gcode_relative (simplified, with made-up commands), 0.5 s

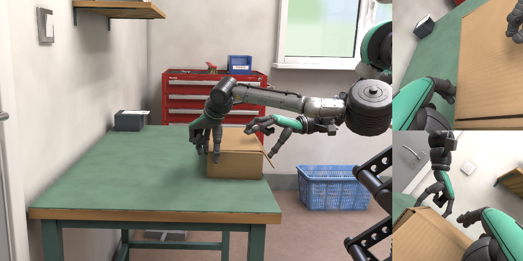R 486 49 861, 68 18 -71, 68 20 71, 92, tips 19 -1 126, 24 105 124, 7 106 125, -10 40 66, -21 39 59. L 638 154 849, 1 0 -100, -50 87 -1, 68, tips 15 -4 124, 25 -87 125, 6 -89 125, -10 -41 66, -22 -39 60. Base. Camera 565 1175 1152, 11 -97 -22, -99 -11 2

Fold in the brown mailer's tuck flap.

T1 G91 G1 X0.9 Y0.0 Z-2.2 A0.1 B-0.1 C0.0 S96.0
T1 M100 (thumb) -2.7 -9.1 -3.0
T2 G91 G1 X0.0 Y0.0 Z0.0 A0.0 B0.0 C0.0 S70.7
T2 M100 (index) -1.1 -2.8 0.2
